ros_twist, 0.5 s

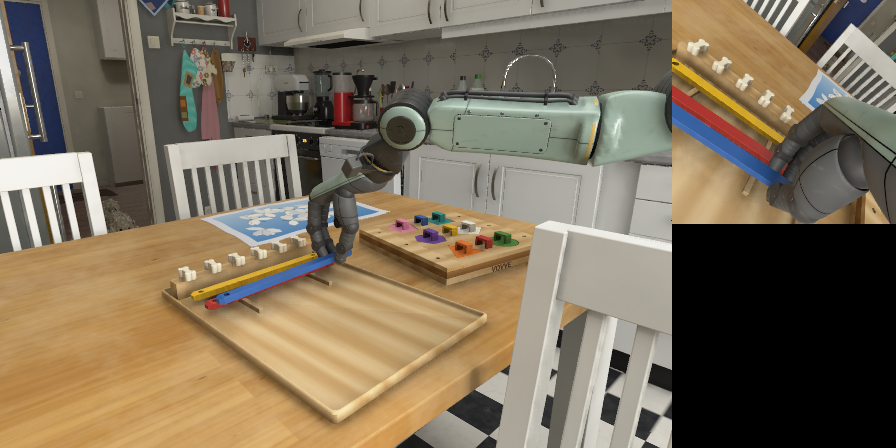R 641 -46 59, 5 -2 -100, 90 -44 5, 10, tips 20 42 148, 31 71 150, 8 71 150, -13 49 73. Camera 376 633 321, 34 -90 -28, -94 -35 -2

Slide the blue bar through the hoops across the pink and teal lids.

twist: {linear: {x: -0.076, y: -0.141, z: 0.073}, angular: {x: 0.00, y: 0.00, z: -0.06}}
gripper: {position: 0.000}
thumb: {thumb_x: 0.002, thumb_y: -0.001, thumb_z: 0.001}
index: {index_x: 0.000, index_y: 0.000, index_z: 0.000}
middle: {middle_x: 0.000, middle_y: 0.000, middle_z: 0.000}
ring: {ring_x: 0.000, ring_y: 0.003, ring_z: -0.007}
